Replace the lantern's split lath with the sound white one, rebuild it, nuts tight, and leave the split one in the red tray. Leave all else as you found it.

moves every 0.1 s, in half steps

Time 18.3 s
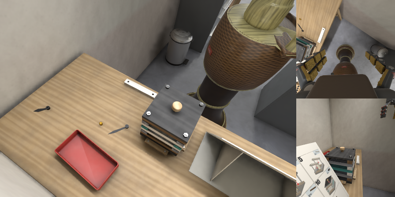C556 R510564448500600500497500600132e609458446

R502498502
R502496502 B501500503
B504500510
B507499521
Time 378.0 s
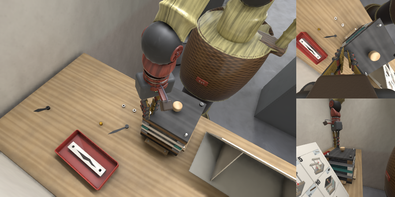C556 R508621325500600500597500524012e558476378

R502498502500620502500
R502498502500614502510
R502498502500574500507
hold
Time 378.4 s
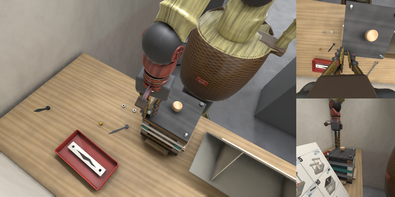C556 R508621325500600500592500461012e558477378

R500498502500504500500
hold
hold
hold
hold
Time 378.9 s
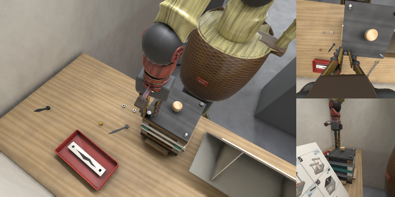C556 R508621325500600500592500460019e558477378

R500496502500450500500
R500496502500400500500
R500496502500376500500
R501496504500376498500
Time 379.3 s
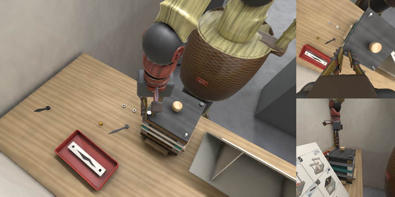C556 R508621325500600500599500515019e559477378

R501496504500374498500
R500496502500374498500
R500496502500374500500
R500498502500376500500
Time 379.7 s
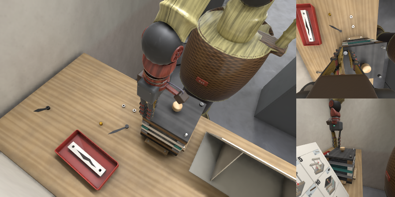C556 R508621325500600500550500587019e559476378

R502498502500376498500
R500496502500374498500
R500496502500374500500
R501496504498374500500
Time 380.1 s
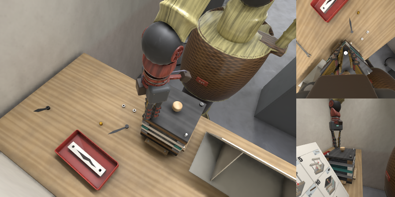C556 R508621325500600500463500593019e559476378

R501496504500374498500
R500496502500374500500
R500498502500374500500
R500498502500376500500
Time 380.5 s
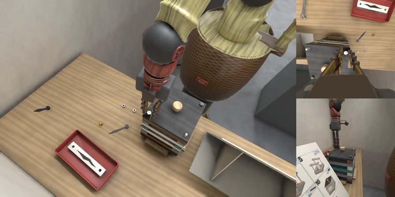C556 R509621325500600500404500529019e559476378

R500496502500376500500
R500496502500374500500
R501496504500374500500
R501496504500374500500
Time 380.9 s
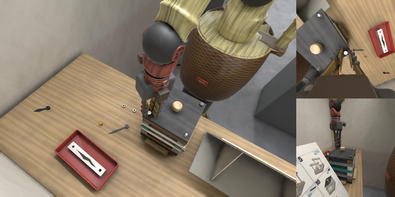C556 R508621325500600500417500444019e559476378

R500496502500374500500
R500496502500378500489
R500496502500392498500
R500496502500412498500
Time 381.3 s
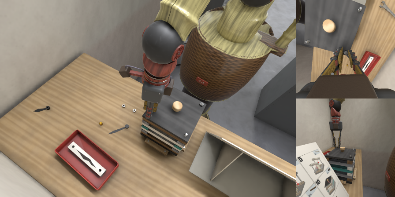C556 R508621325500600500488500401019e559476378

R500498502500446500500
hold
hold
hold
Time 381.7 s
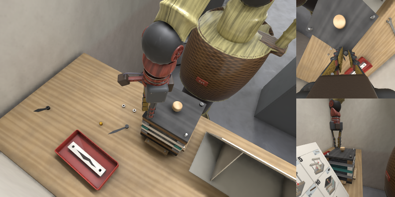C556 R508621325500600500512500401019e559476378

hold
hold
hold
hold
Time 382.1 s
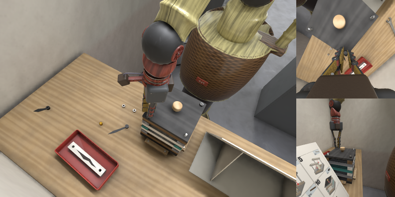C556 R508621325500600500511500401012e559476378

hold
R503496504500500500496
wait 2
R503496504500548500500
R503496504500596500500
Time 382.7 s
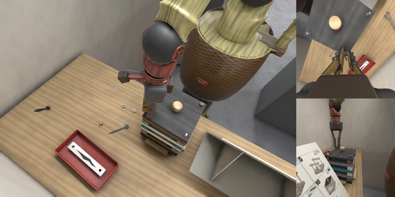C556 R508621325500600500490500401012e559476378

R501496504500620500500
R503496504500624500500
R503496504500624500500
R503496504500624500500
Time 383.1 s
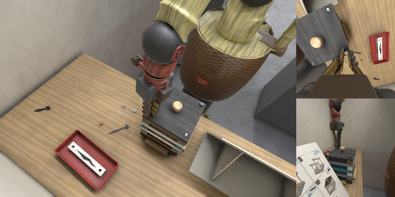C556 R508621325500600500418500443012e559476378

R503496504500624500500
R503496504500624500500
R503496504500624500500
R503496504500624500500
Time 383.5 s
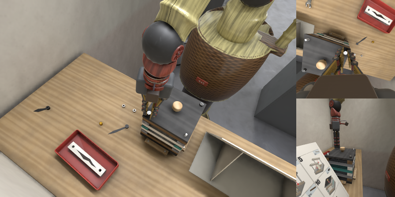C556 R508621325500600500404500527012e559476378

R503496504500622500500
R503496504500622500500
R502496502500624500500
R502496502500624500500
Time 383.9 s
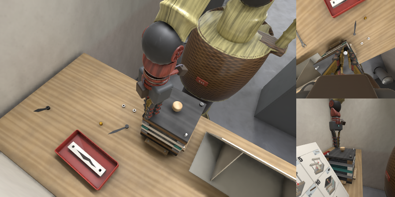C556 R508621325500600500459500591012e559476378

R502496502500624500500
R502496502500622500500
R502496502500622500500
R502496502498622502500
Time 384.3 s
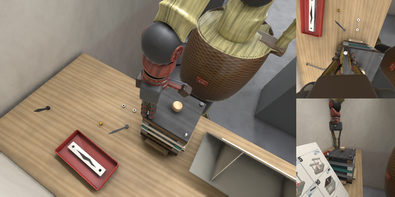C556 R508621325500600500543500590012e559477378

R502496502500622502500
R500496502500622500500
R500496502500622500500
R500496502498622500500
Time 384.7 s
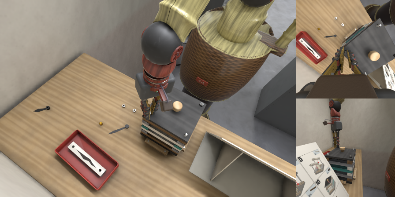C556 R508621325500600500597500525012e558477378

R500496502500622502500
R501496504500614502510
R501496504500574502508
R501496504500530500500
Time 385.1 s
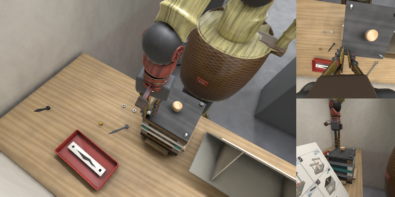C556 R508621325500600500592500461013e559476378

hold
hold
hold
hold
hold
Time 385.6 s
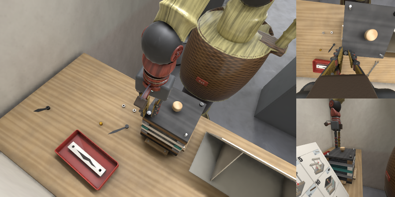C556 R508621325500600500592500460020e559477378

R502498502500450500500
R500498502500400500500
R500496502500376500500
R500496502498376500500
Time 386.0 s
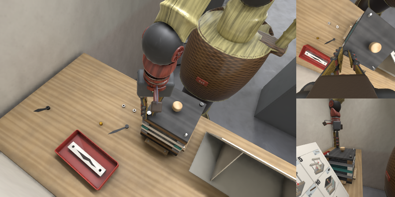C556 R508621325500600500599500515020e559477378

R501496504500374498500
R501498504500374498500
R500496502500374500500
R500498502500374500500
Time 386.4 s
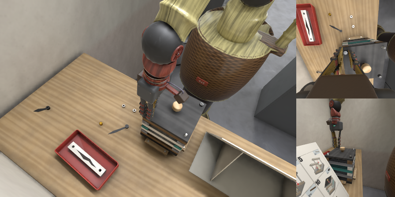C556 R508621325500600500550500587020e559476378

R500496502500374500500
R500496502500376498500
R501496504500376498500
R501498504500374500500
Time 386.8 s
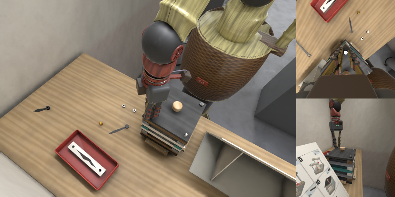C556 R508621325500600500464500593020e559476378

R500498502500374500500
R502498502500374500500
R500496502500374500500
R500496502500374500500
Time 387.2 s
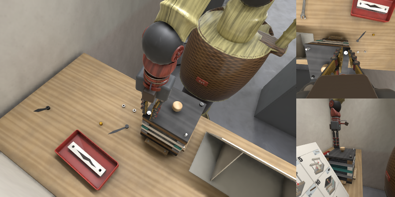C556 R508621325500600500404500529020e559476378

R500496502500374500500
R500498502500376500500
R501498504500376500500
R501496504500374498500
